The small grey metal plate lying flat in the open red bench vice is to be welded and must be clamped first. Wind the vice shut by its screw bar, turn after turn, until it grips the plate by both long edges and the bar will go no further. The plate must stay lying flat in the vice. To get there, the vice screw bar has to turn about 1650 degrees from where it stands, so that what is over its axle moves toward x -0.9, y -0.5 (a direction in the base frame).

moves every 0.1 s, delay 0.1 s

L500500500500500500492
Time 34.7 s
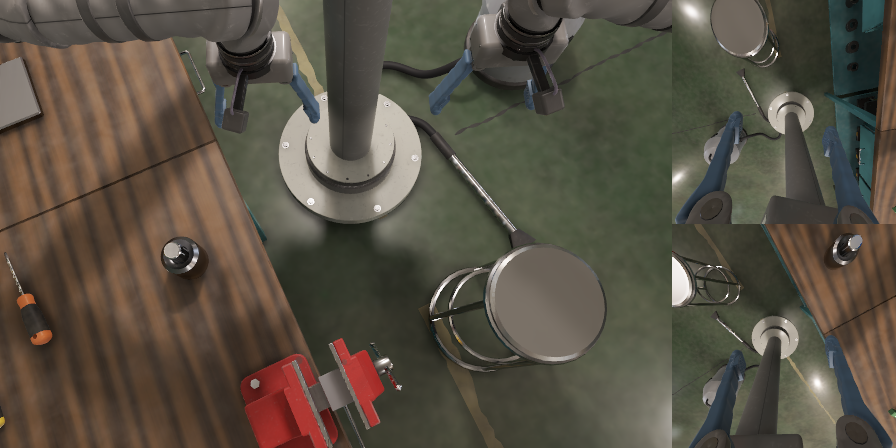C575 R472669336500600500400500495124e394627355 L551664339500600500400500494124e630626351

L499503496500499502500
L496507490500497506477
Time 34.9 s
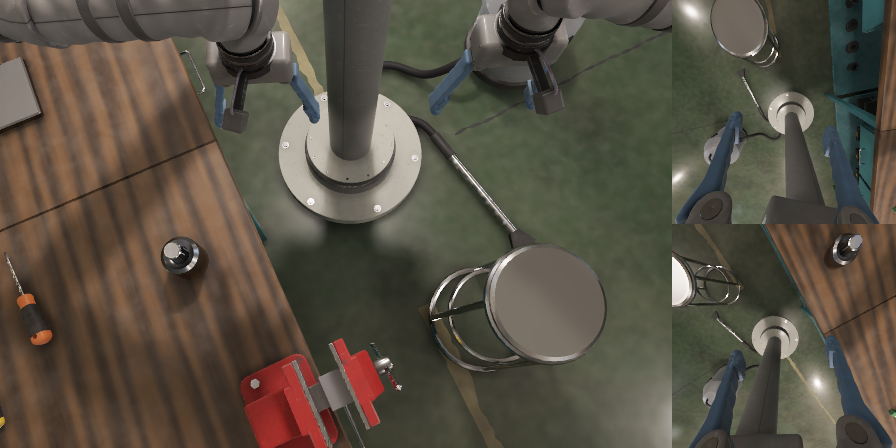C575 R472669336500600500400500495124e394627355 L551664339500600500400500494124e630626351

L493513482500494511500
L491518474500492516462
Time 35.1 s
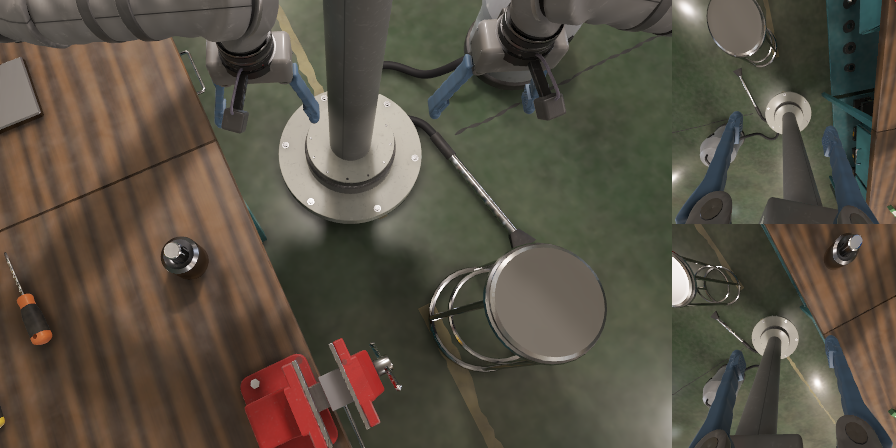C575 R472669336500600500400500495124e394627355 L551665337496600500400496493117e630627351

L490522468500490519500
L489524465499489521484
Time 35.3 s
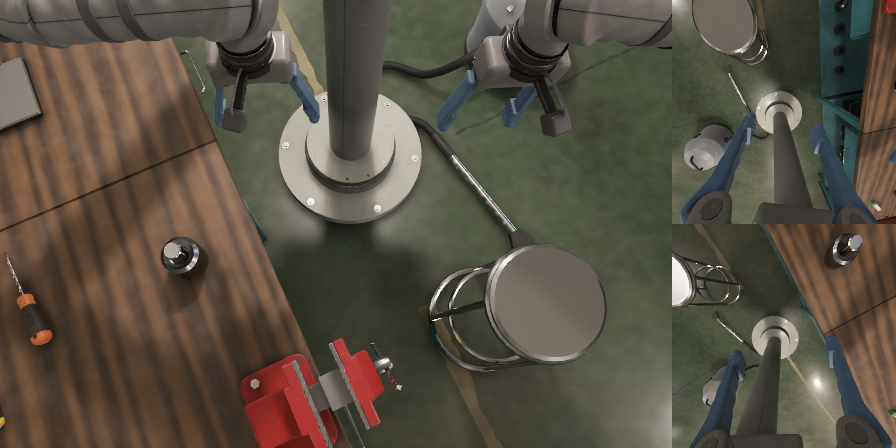C575 R472669336500600500400500495124e394628355 L549668333487599500402487488086e632632353

L489525464499489522500
L490525464499489522484
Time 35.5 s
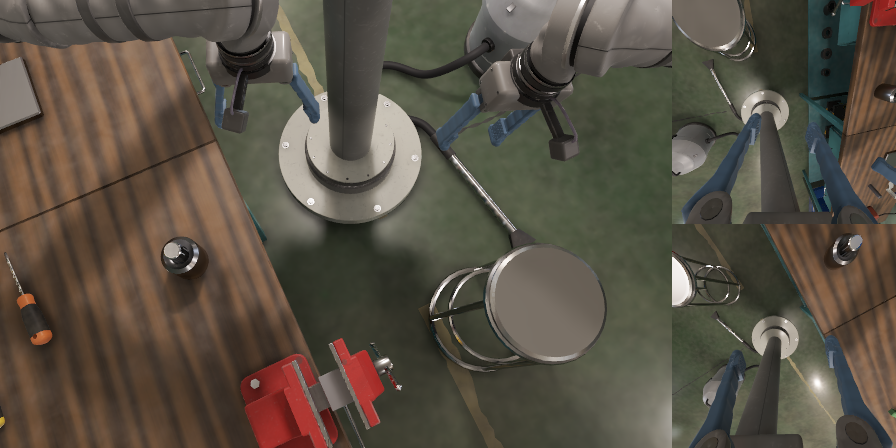C575 R472669336500600500400500495124e394628355 L547672327476597499405476482070e635638355

L490525464499489522500
L491525464499488522484
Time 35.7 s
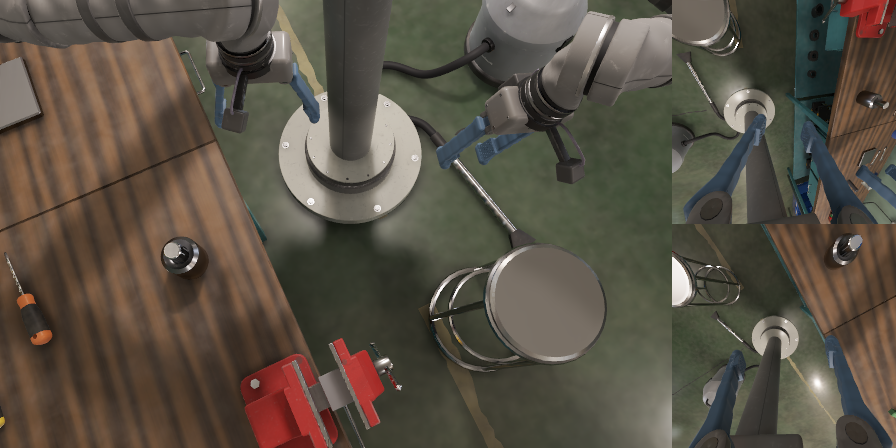C575 R472669336500600500400500495124e394628355 L546676321464593497410464476055e637645358

L490525464499488522500
L491524464499488522484
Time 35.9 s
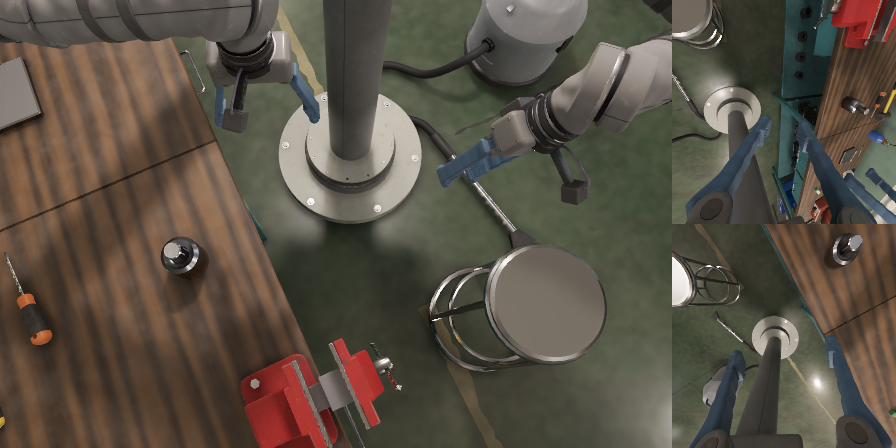C575 R472669336500600500400500495124e394628355 L544680315453588494416454471040e639650362

L491524463499488522500
L491524463498489522484e502536519
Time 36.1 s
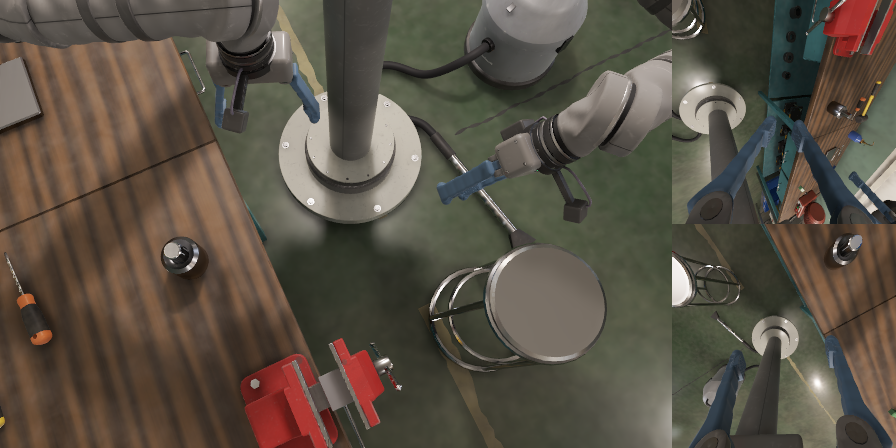C575 R472669336500600500400500495124e394628355 L542684309443582491425444466025e640656365

L491524463499489522500
L490524463499489523489
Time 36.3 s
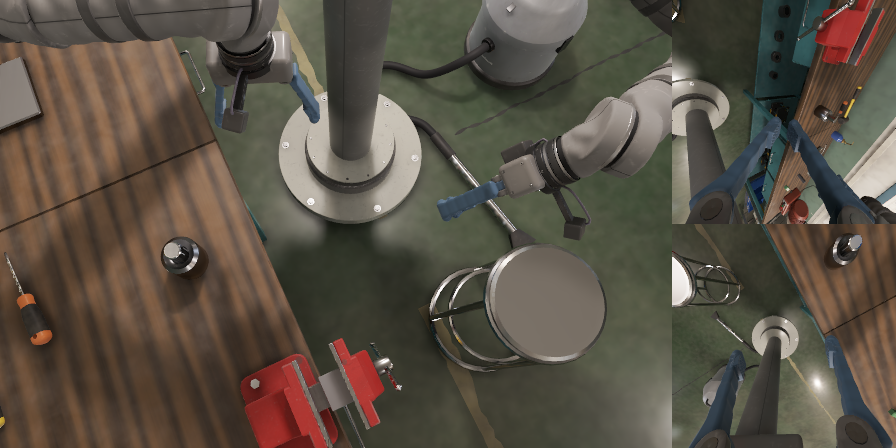C575 R472669336500600500400500495124e394628355 L541688303435574487434435462010e641661368

L490523463499488523500
L490523463499488522500
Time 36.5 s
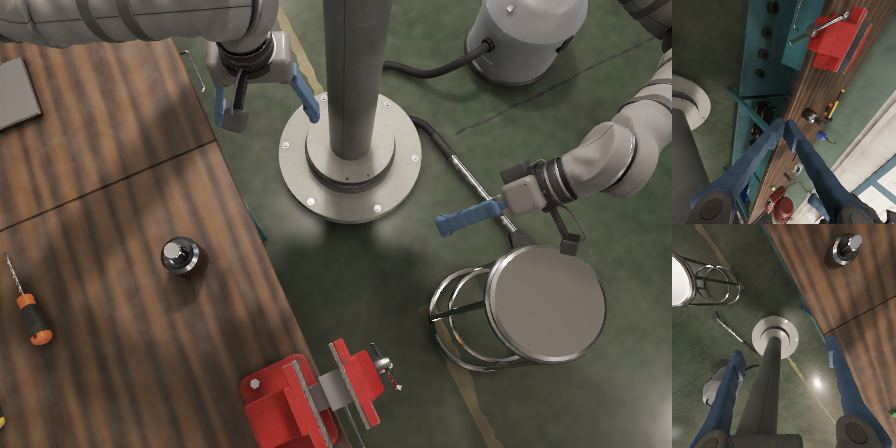C575 R472669336500600500400500495124e394628355 L539692297426566483445428458000e640667370

L490523463499488522500
L489523463499488522500
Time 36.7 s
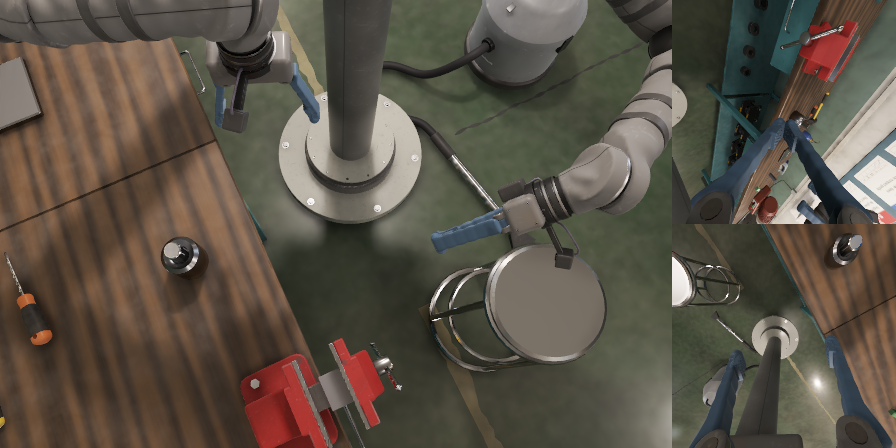C575 R472669336500600500400500495124e394628355 L538696291420556478457421455000e638673372

L489523463499488522500
L488523463499488522500
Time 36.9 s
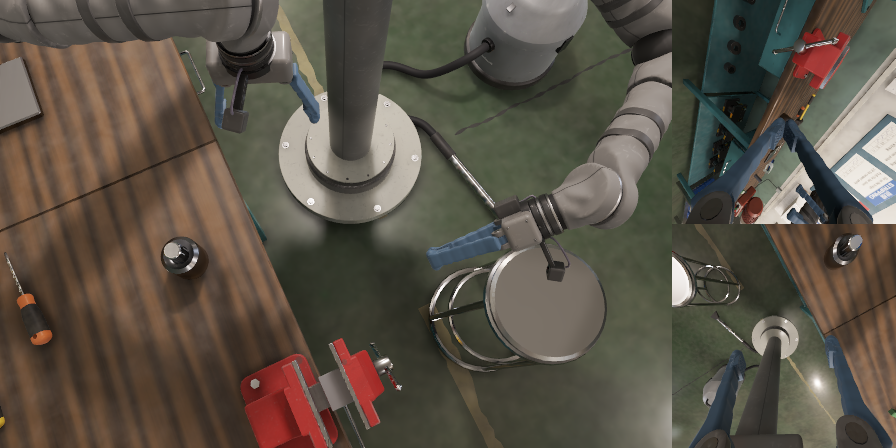C575 R472669336500600500400500495124e394628355 L536700285415546472470417453000e636680373

L487522463499488522500
L486521463499488522500
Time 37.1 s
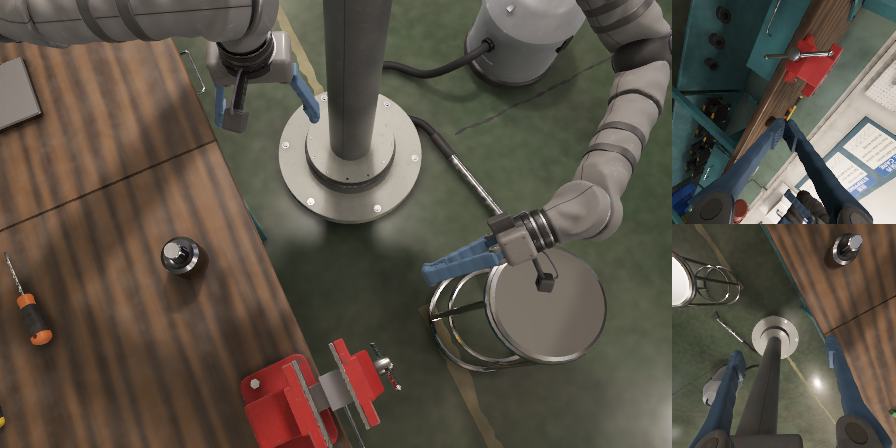C575 R472669336500600500400500495124e394628355 L534703279412535467484414452000e631687374

L484520464499488522500
L482519464499488521500
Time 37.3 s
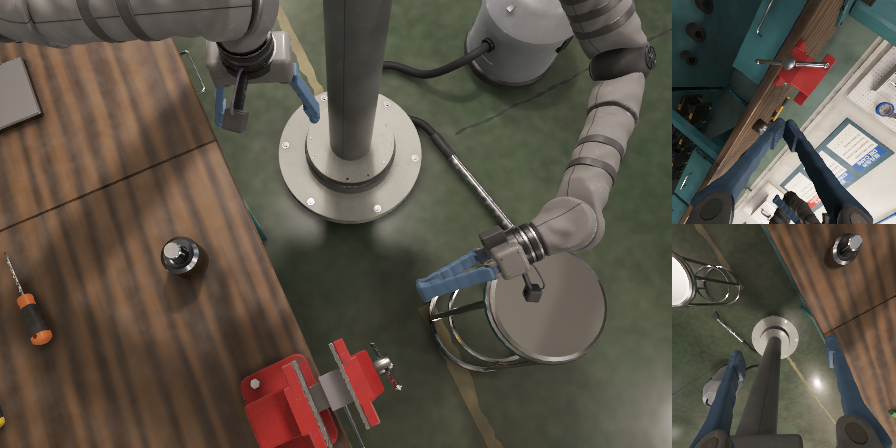C575 R472669336500600500400500495124e394627355 L532707273411524461498413451000e625694375

L482517468500489520500
L483514473500490517500
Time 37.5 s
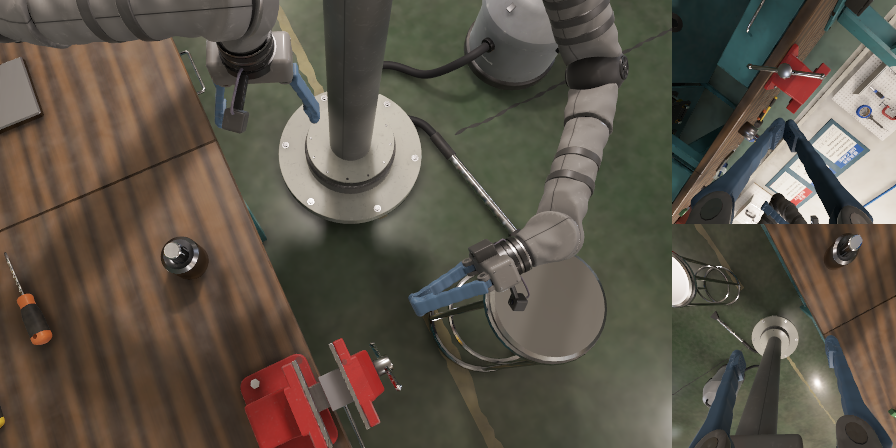C575 R472669336500600500400500495124e394627355 L529710267411513456511413452000e617701375

L487509482500493512500
L491504490
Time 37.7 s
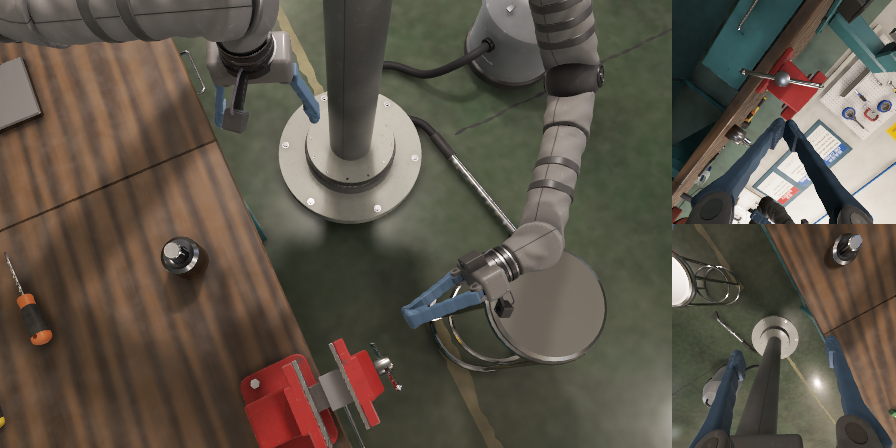C575 R472669336500600500400500495124e394627355 L527712263413505451522415452000e609706375

hold
hold
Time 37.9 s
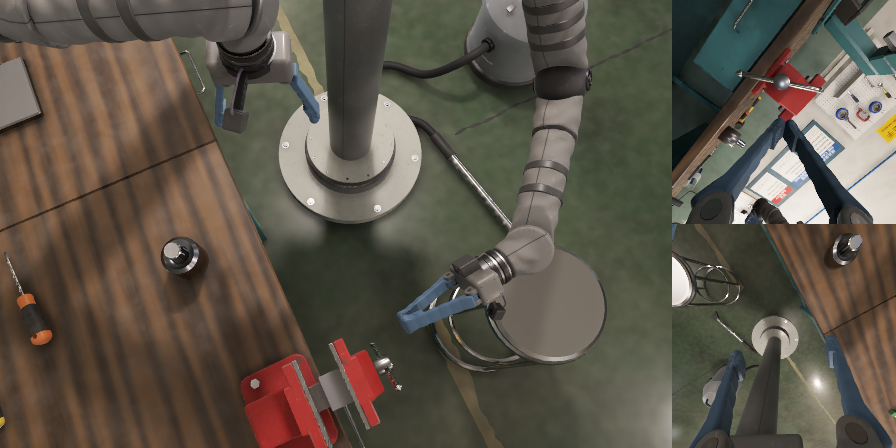C575 R472669336500600500400500495124e394627355 L525713261414502449526416453000e605709375

L499500500
hold
L496501499
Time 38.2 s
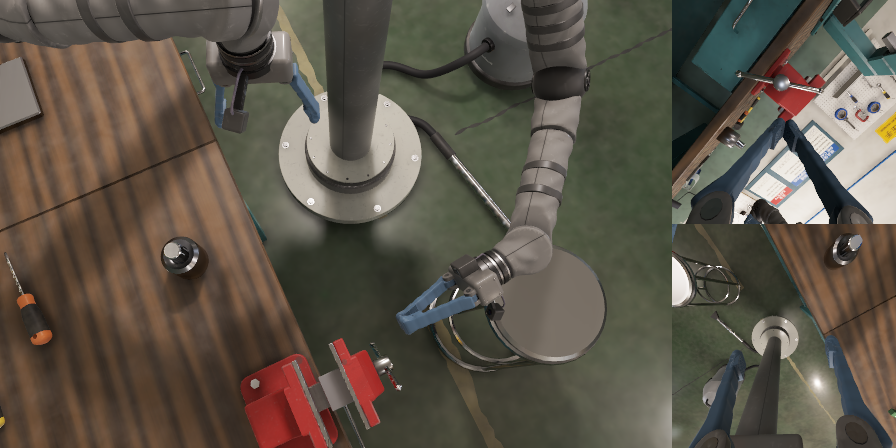C575 R472669336500600500400500495124e394627355 L525713261414502449526416453000e604709375

L483503494
L469506489501501499500
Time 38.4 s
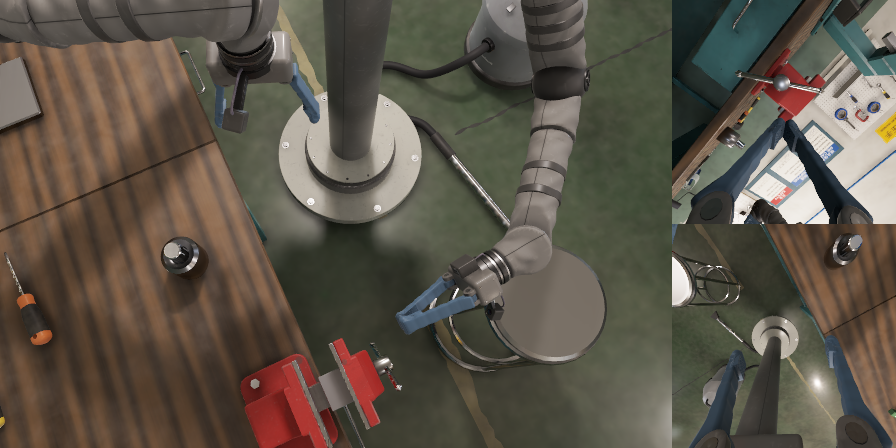C575 R472669336500600500400500495124e394627355 L525713261414502449526416453000e604709375

L460510489503502497500
L461517491504503495500
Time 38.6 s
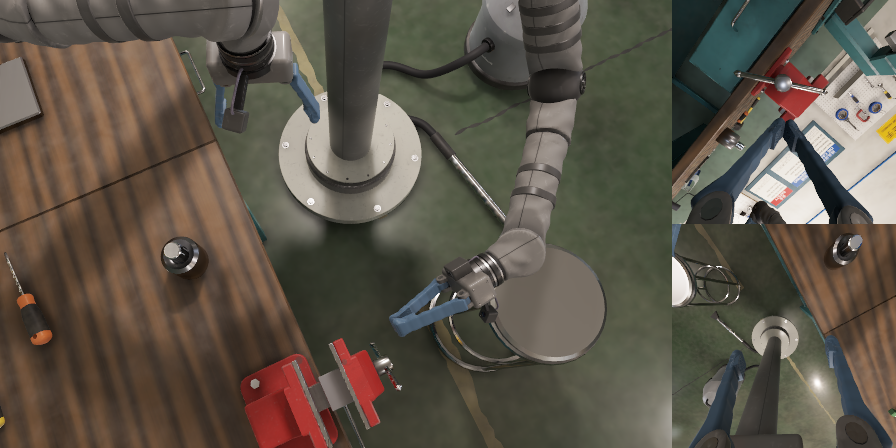C575 R472669336500600500400500495124e394627355 L521714260414502449526416453000e601709373

L470527498506503493500
L480536502508503491500
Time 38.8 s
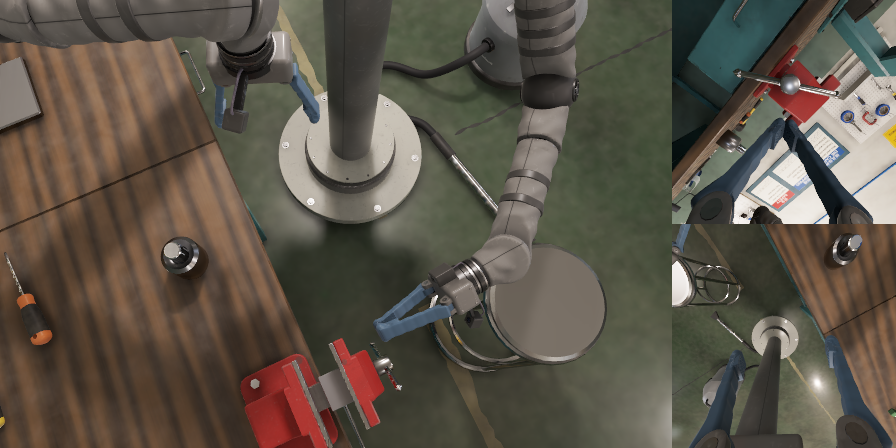C575 R472669336500600500400500495124e394627355 L514716258413505451523416451000e597708369

L491543501509501489500
L498543496508499488500
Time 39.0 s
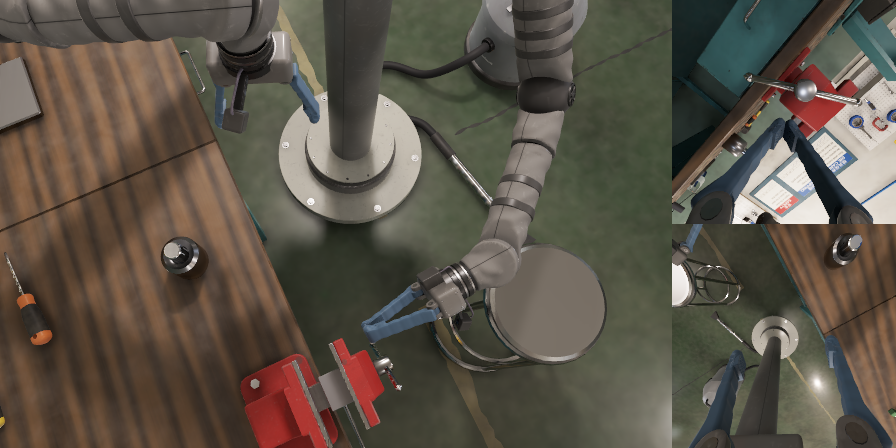C575 R472669336500600500400500495124e394627355 L510721258412510453519417447000e596708367

L502539492507498489500
L505533489505496490500
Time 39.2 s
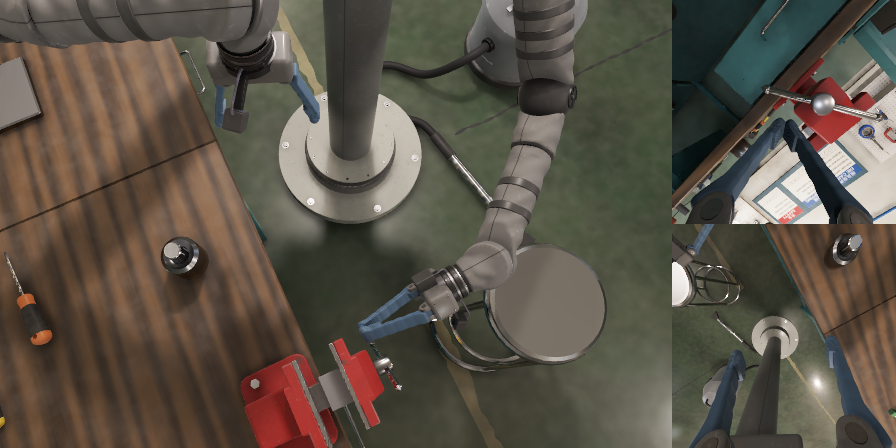C575 R472669336500600500400500495124e394627355 L509728258413518453514419443000e596707365

L507528485504495491500
L509525481502494492500
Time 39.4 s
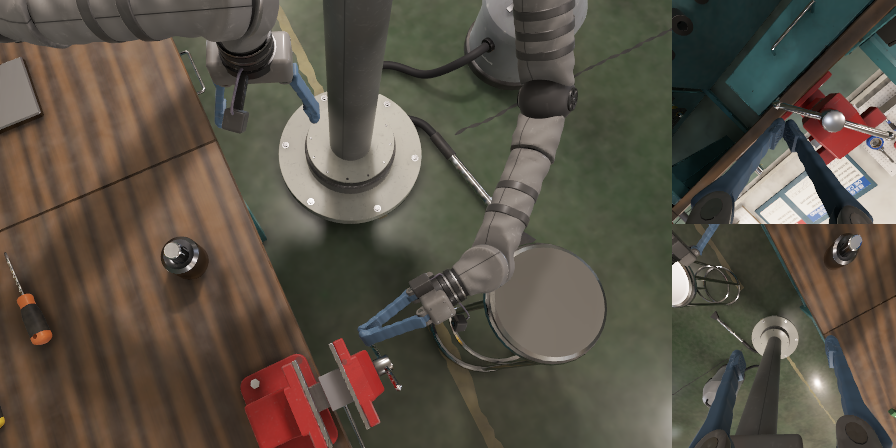C575 R472669336500600500400500495124e394627355 L510734256415524453510420441000e595705364

L514523473501491492500
L520522464500488493500
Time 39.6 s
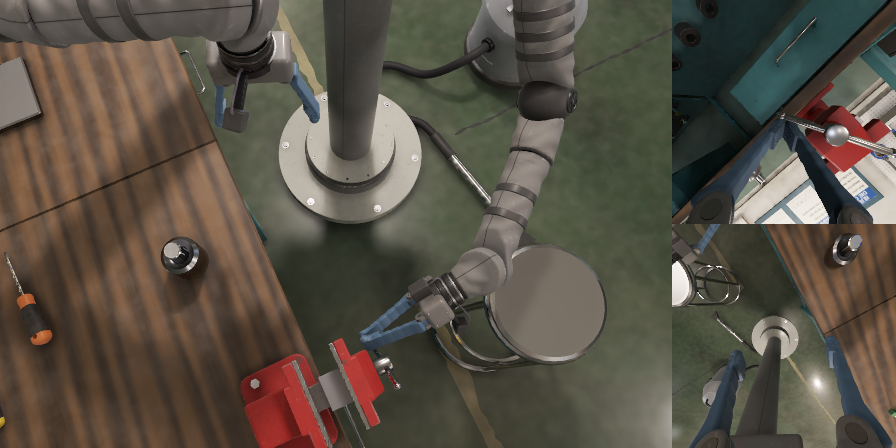C575 R472669336500600500400500495124e394627355 L511738253418529451508420440000e594705362

L528512455498484495500
L532497447495482499500
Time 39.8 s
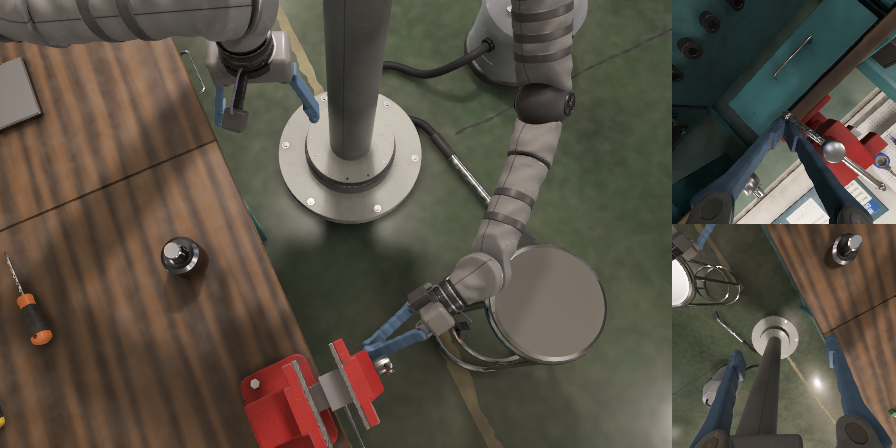C575 R472669336500600500400500495124e394627355 L513742248422533446508420440000e592703360

L531477446492482504500
L525459452490484508500
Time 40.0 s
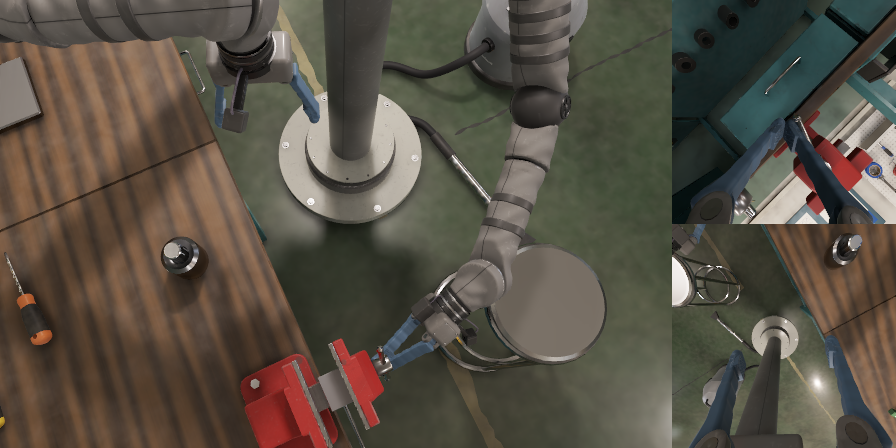C575 R472669336500600500400500495124e394627355 L518743240428533438512419443000e590703358

L519447465488488512500
L509435479487493515500e488507504
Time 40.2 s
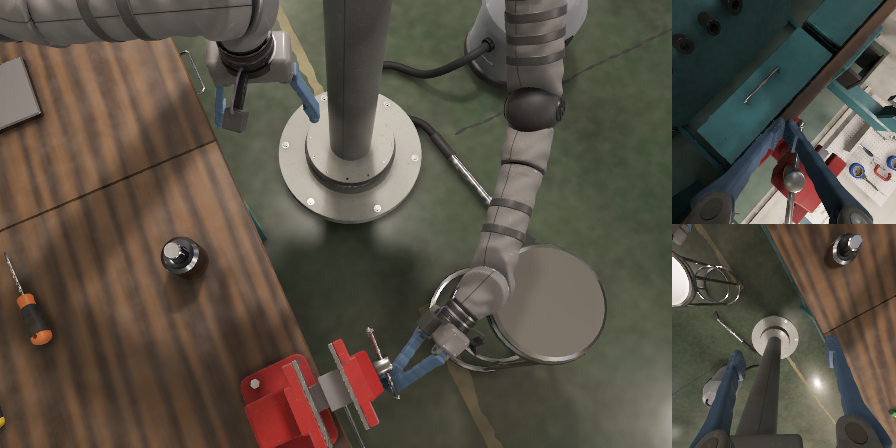C575 R472669336500600500400500495124e394627355 L522737232434527430520417448000e587702357

L498430499486499515500
L488434517487505515500
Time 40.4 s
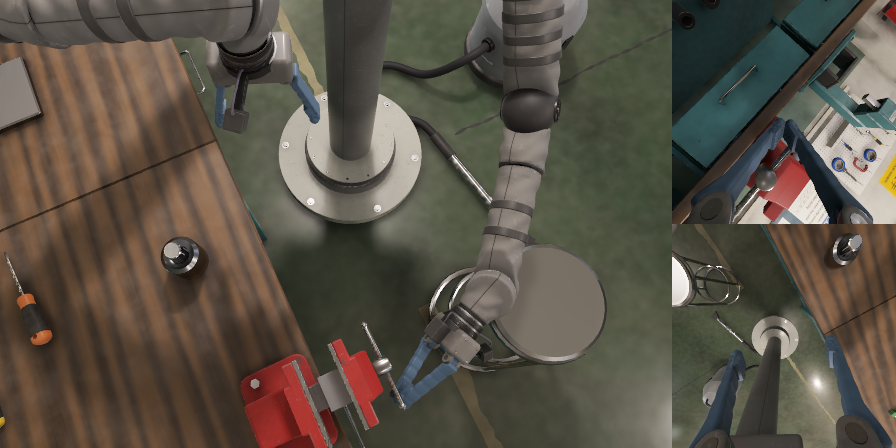C575 R472669336500600500400500495124e394627355 L525728228436517425529415456000e585703357

L480444534488512512500
L475456546491516510500
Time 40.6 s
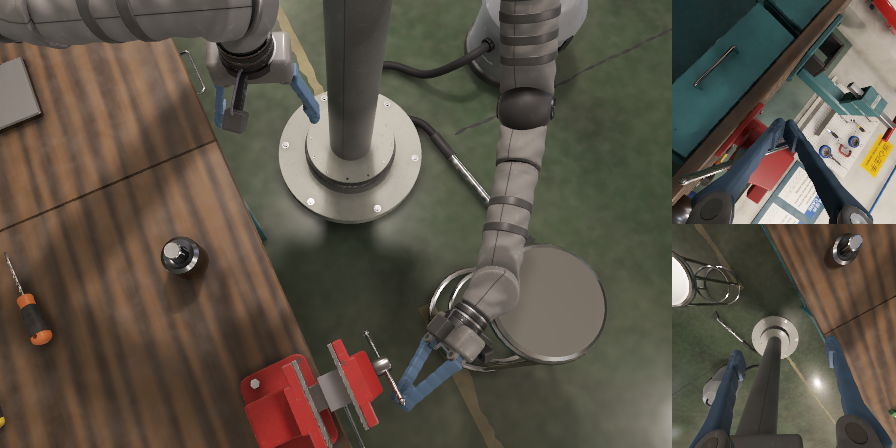C575 R472669336500600500400500495124e394628355 L523718230434506426535415461000e585705359

L471476556495520506500
L467497561500522502500
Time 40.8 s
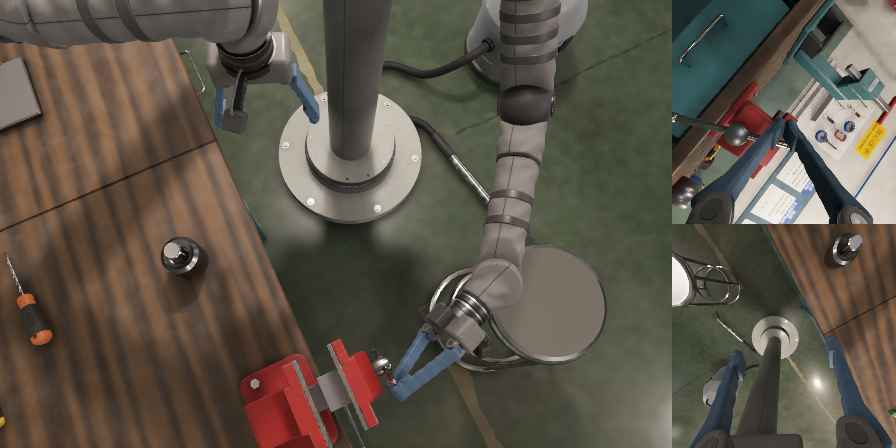C575 R472669336500600500400500495124e394628355 L520710235428499431537414464000e586707362

L467521558506521496500
L471540550510518491500
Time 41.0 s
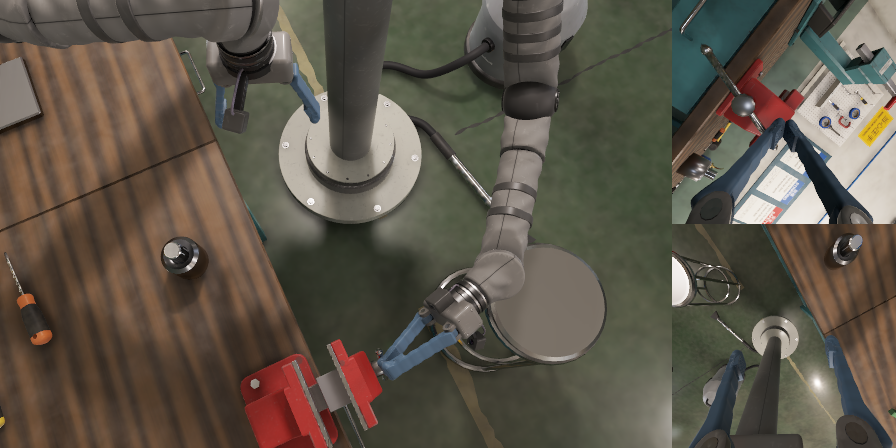C575 R472669336500600500400500495124e394628355 L516708245421496439534415461000e589708365

L479555536513513487500
L486564521514508485500
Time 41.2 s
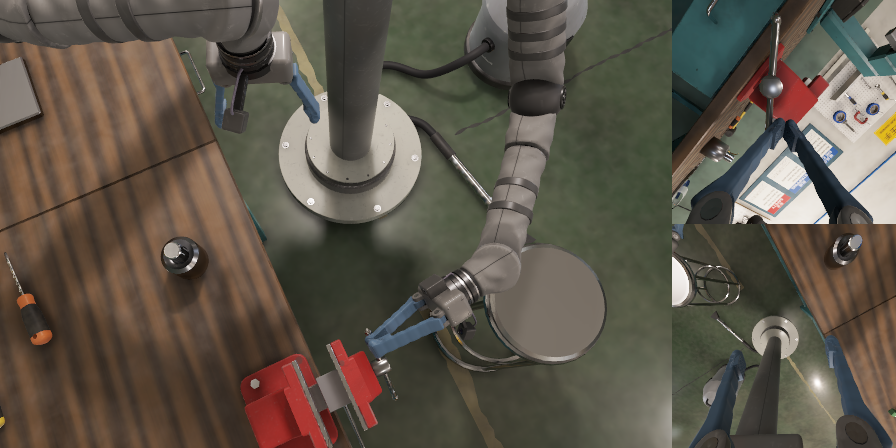C575 R472669336500600500400500495124e394628355 L511713253415502448526415454000e593708366

L496570501513500483500
L506568483511494483500
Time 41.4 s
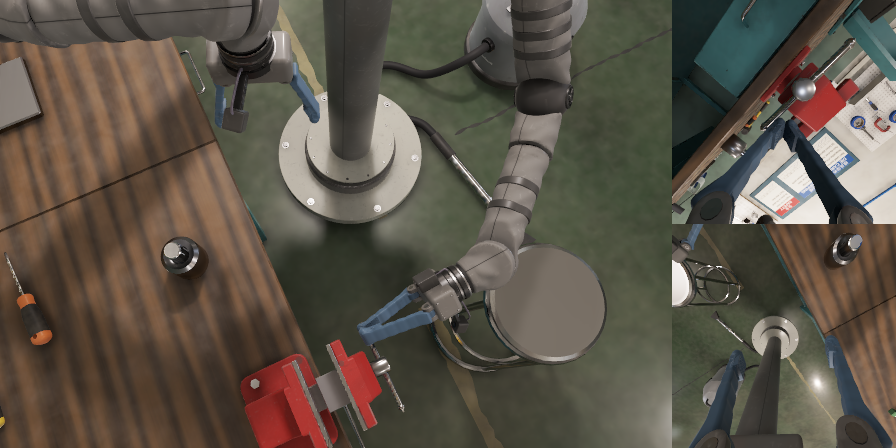C575 R472669336500600500400500495124e394627355 L508722257412512453517417446000e595707366

L517558466507488484500
L525544454503484487500
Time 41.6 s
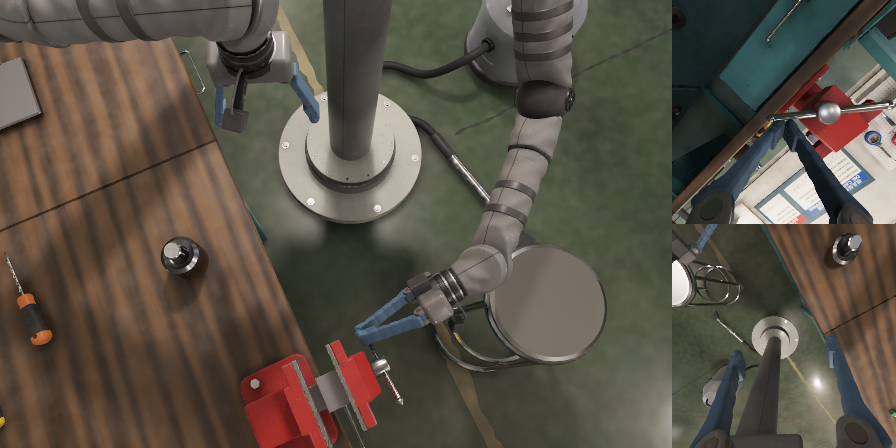C575 R472669336500600500400500495124e394627355 L508732256415523453510420441000e594706363

L532525447499481491500
L537504442496480496500
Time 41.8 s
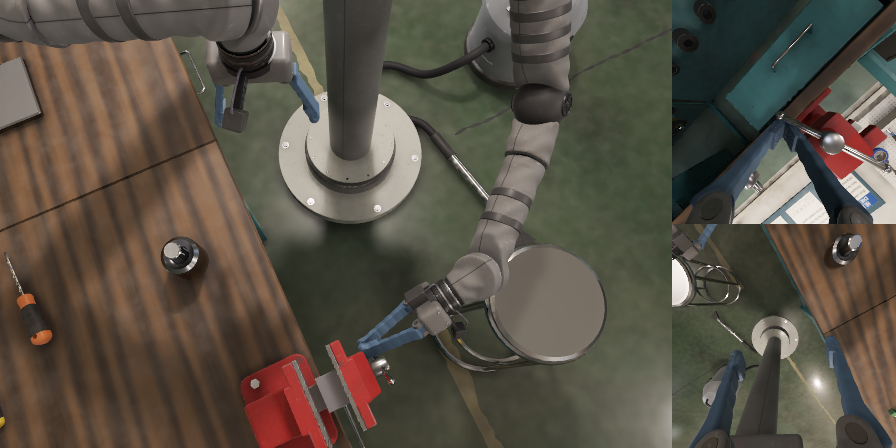C575 R472669336500600500400500495124e394627355 L510740249421531448509420440000e591704360

L534479443492481503500
L527459450490483508500
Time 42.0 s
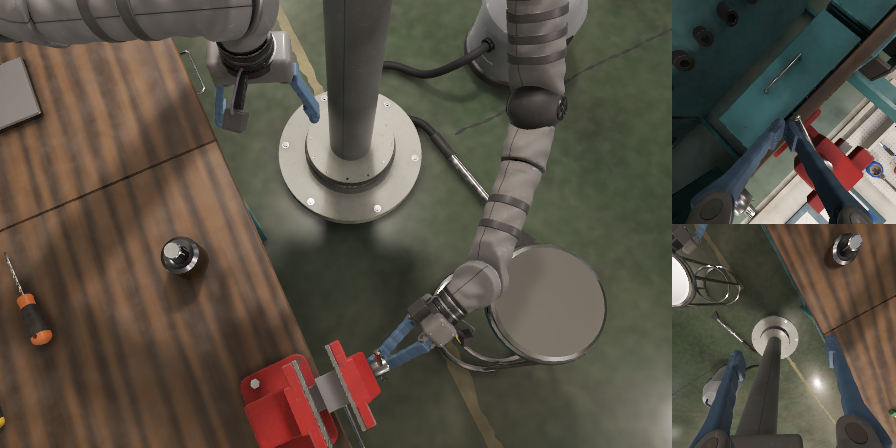C575 R472669336500600500400500495124e394627355 L516743240428533439512419443000e588703358

L519446464488488512500
L510435478487493514500
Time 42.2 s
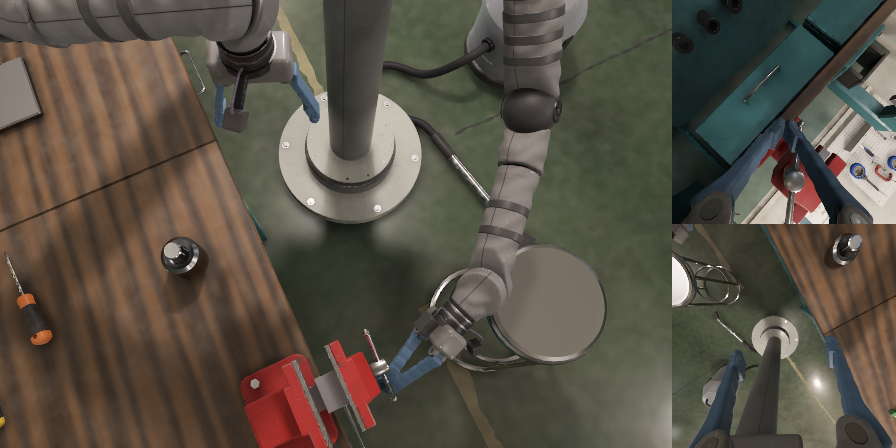C575 R472669336500600500400500495124e394627355 L521737232433527431520417448000e585702356

L498431499486499515500e494511511
L489434517487505514500
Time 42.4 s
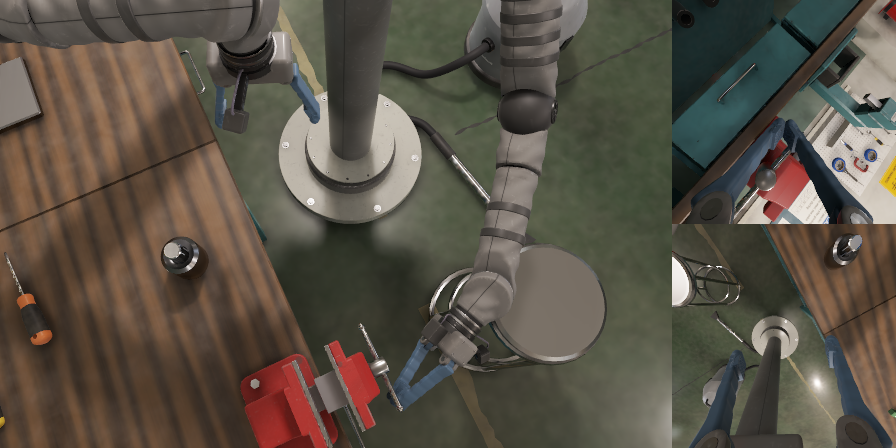C575 R472669336500600500400500495124e394627355 L523728227435517426529415456000e584702356

L480445534488511512500
L474457546491516510500
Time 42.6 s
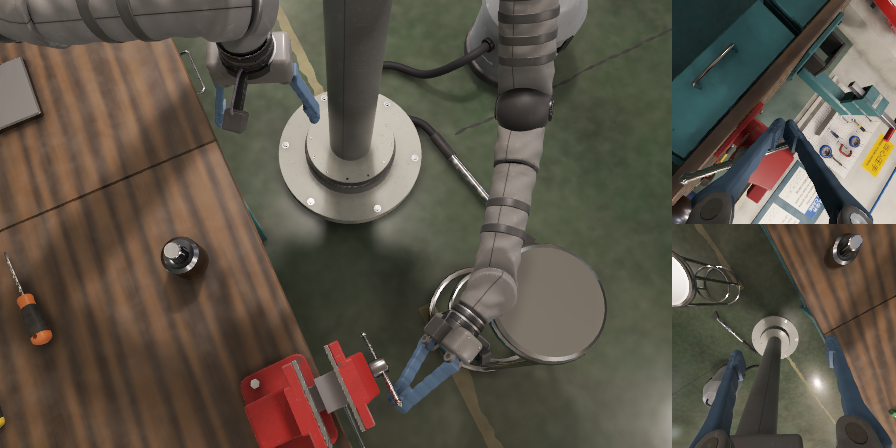C575 R472669336500600500400500495124e394627355 L522718229433506426535415461000e584705359

L470477555495520506500
L467497560501522501500
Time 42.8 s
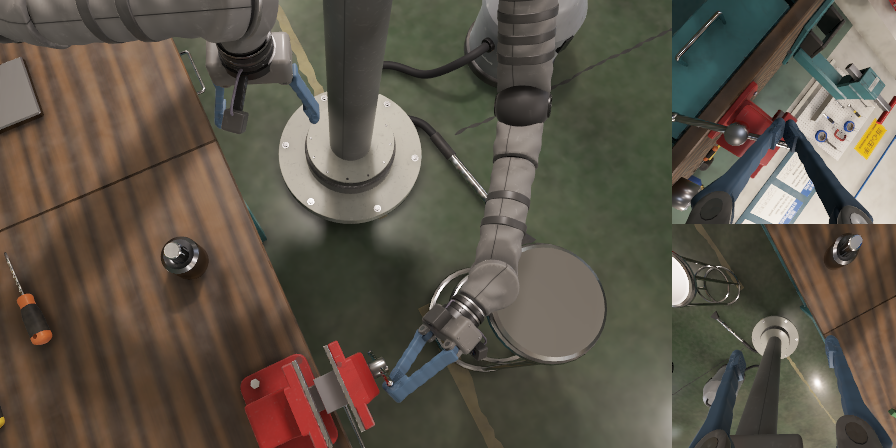C575 R472669336500600500400500495124e394628355 L519710235428498430537414464000e585707362

L469522555506520495500
L474536546509516492500
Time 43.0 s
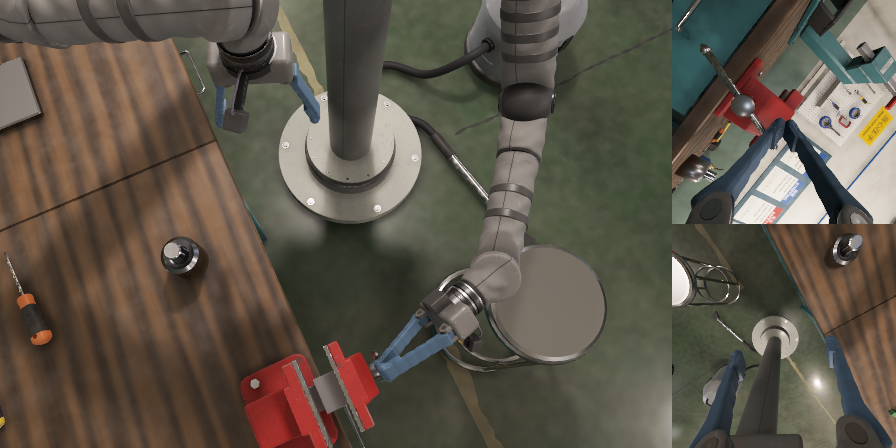C575 R472669336500600500400500495124e394628355 L514708244421496439534415461000e588708364

L483534530508511493500
hold
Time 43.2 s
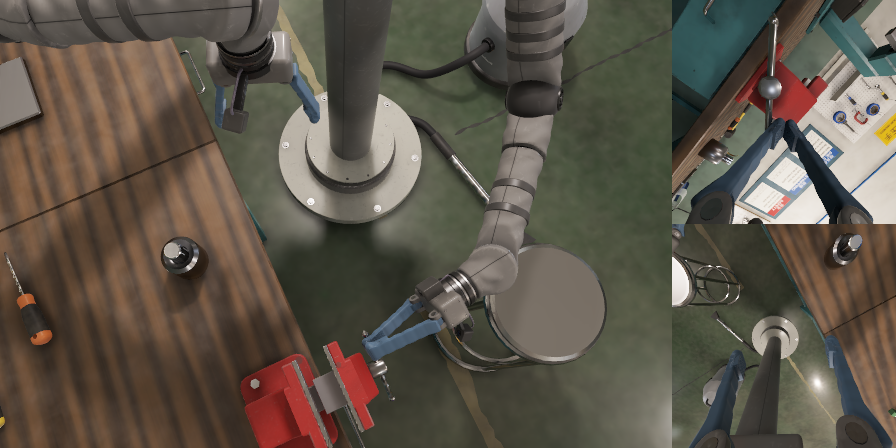C575 R472669336500600500400500495124e394628355 L510712252415502447527415454000e591708366

hold
hold
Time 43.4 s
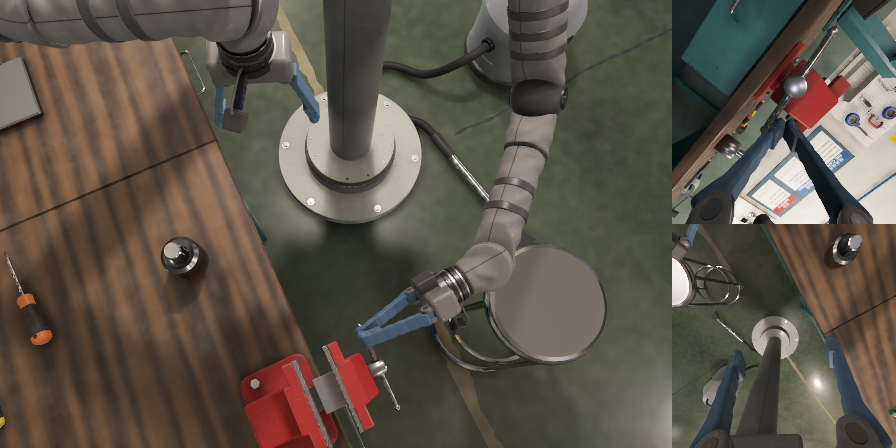C575 R472669336500600500400500495124e394627355 L507717256413506451522416450000e592708366

hold
L498516505504502496500
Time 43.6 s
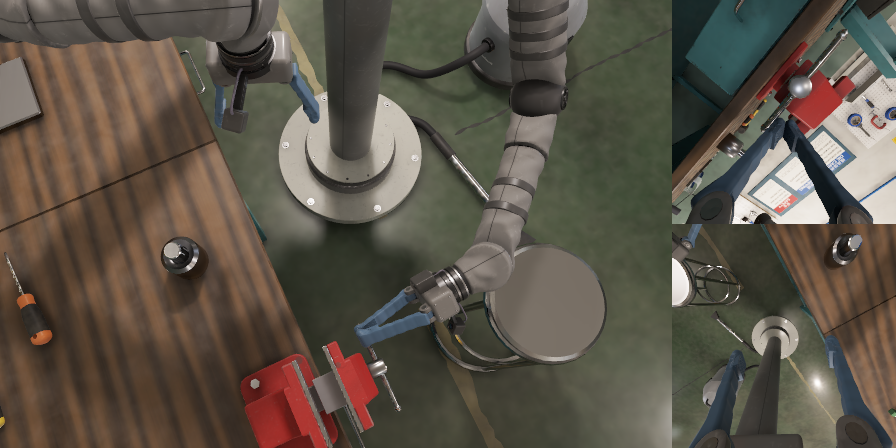C575 R472669336500600500400500495124e394627355 L507717256412507452521416449000e592708366

L496532507507502492500
L497551503510501487500
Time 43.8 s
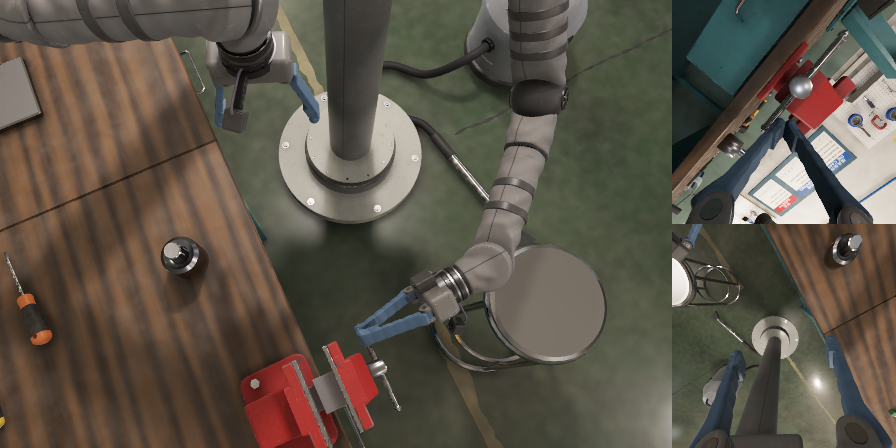C575 R472669336500600500400500495124e394627355 L507718256412508452520417449000e593708365

L502561492510497484500
L510559475508492484500
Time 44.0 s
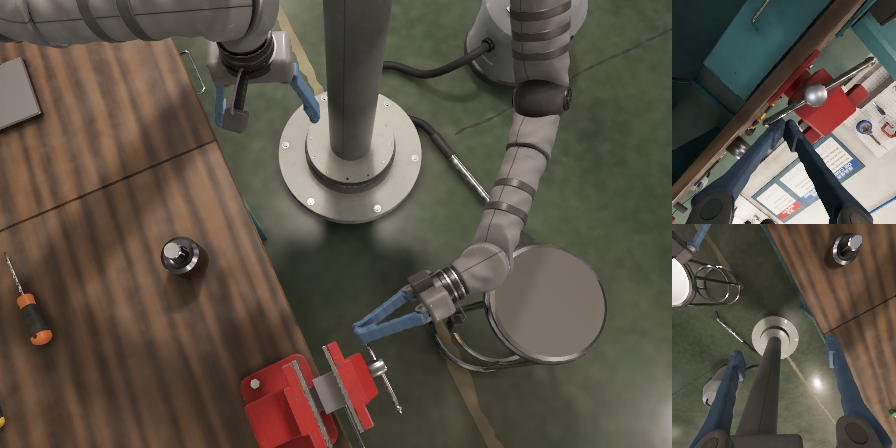C575 R472669336500600500400500495124e394627355 L506725257412515454515418444000e593707365

L519553462505487485500
L528536450501483489500
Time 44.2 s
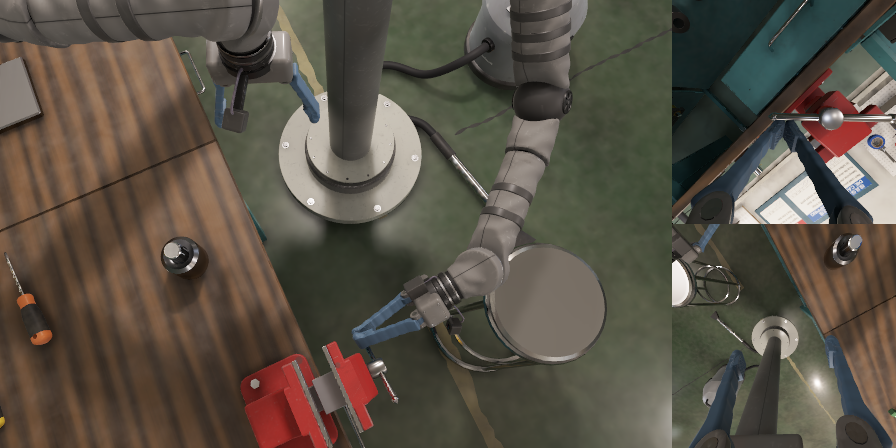C575 R472669336500600500400500495124e394627355 L507734254416525453509420441000e592705362

L534519445498480493500
L536494441494479499500
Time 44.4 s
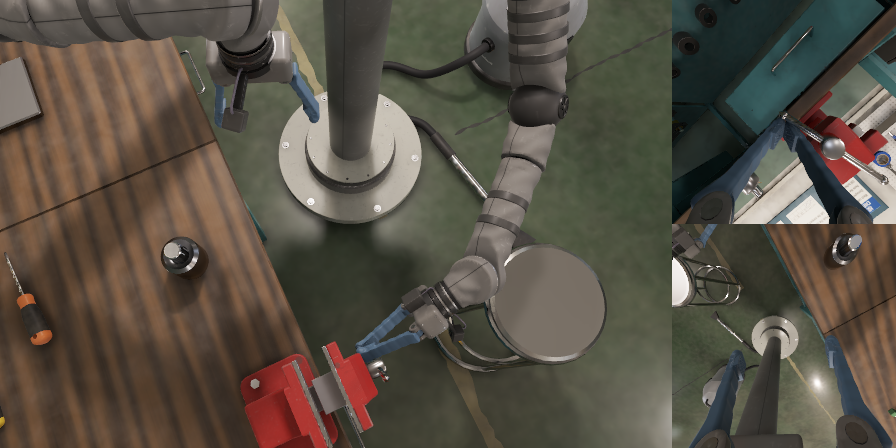C575 R472669336500600500400500495124e394627355 L510741247422532447508420440000e589703359

L531471444492481505500
L523453456489485509500
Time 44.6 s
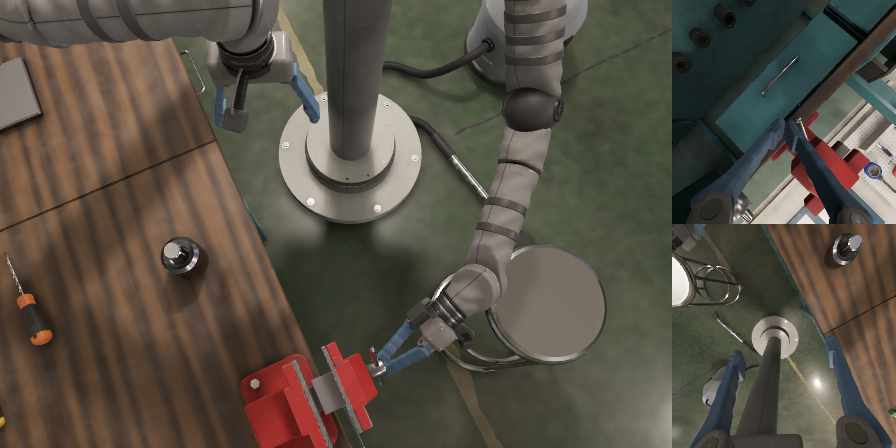C575 R472669336500600500400500495124e394627355 L516742238429532437513419444000e586702357

L518443467488489513500
L506432486486495515500
